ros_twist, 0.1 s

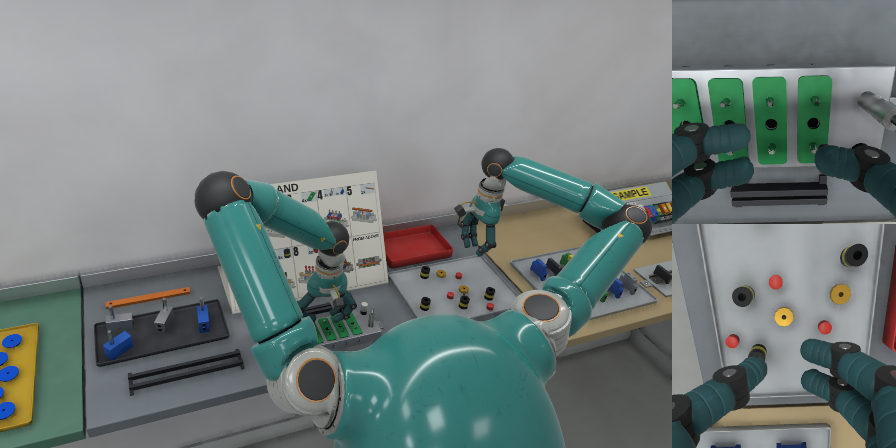R 434 -336 156, 0 0 -100, 100 1 0, 22, tips 0 -20 145, 12 19 146, -12 19 147. L 389 79 59, 1 2 -100, 6 100 2, 36, tips 0 27 129, 12 -27 131, -12 -26 131. Base. Camera -485 438 982, 76 -32 -57, -35 -94 7

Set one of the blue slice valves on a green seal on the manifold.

right_twist: {linear: {x: 0.000, y: 0.000, z: 0.000}, angular: {x: 0.00, y: 0.00, z: 0.00}}
right_gripper: {position: 0.022}
right_thumb: {thumb_x: 0.000, thumb_y: 0.000, thumb_z: 0.000}
right_index: {index_x: 0.000, index_y: 0.000, index_z: 0.000}
right_middle: {middle_x: 0.000, middle_y: 0.000, middle_z: 0.000}
left_twist: {linear: {x: 0.111, y: 0.216, z: 0.046}, angular: {x: -0.08, y: -0.02, z: -1.41}}
left_gripper: {position: 0.036}
left_thumb: {thumb_x: 0.000, thumb_y: 0.000, thumb_z: 0.000}
left_index: {index_x: 0.000, index_y: 0.000, index_z: 0.000}
left_middle: {middle_x: 0.000, middle_y: 0.000, middle_z: 0.000}
cmd_vel: {linear: {x: 0.000, y: 0.000}, angular: {z: 0.00}}
